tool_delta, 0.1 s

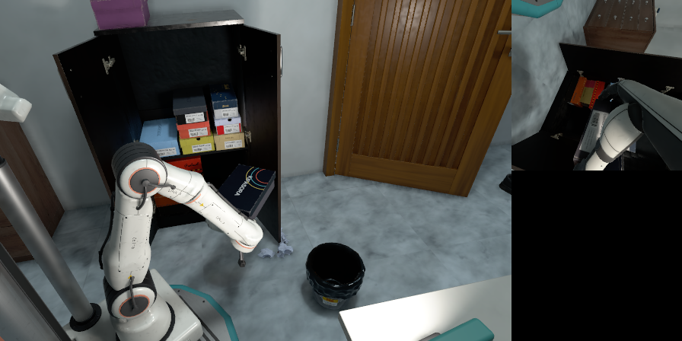R -136 843 922, 22 51 83, -96 -4 28, 136, tips 22 -24 170, 30 154 172, 6 162 170, -18 166 163, -41 155 141. Base. Camera 1315, -3 56 83, 100 5 0

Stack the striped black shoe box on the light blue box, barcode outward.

R478547494487500493500t493529506i498499500m501489502r501484506l503500500 B500500500
